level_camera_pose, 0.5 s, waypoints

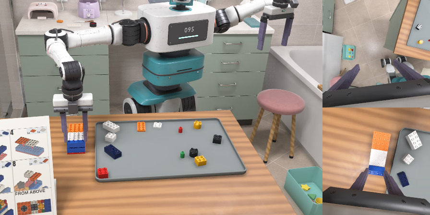R -268 776 1179, 0 100 0, 99 0 17, 56. L 501 541 1601, 0 100 0, -87 0 -49, 128. Base. Camera 838, 2 48 88, 100 -5 0
R433694545500600500599500517056 L625635650500600500413500451128 B500500500

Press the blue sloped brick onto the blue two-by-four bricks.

R433701546500600500599500517046
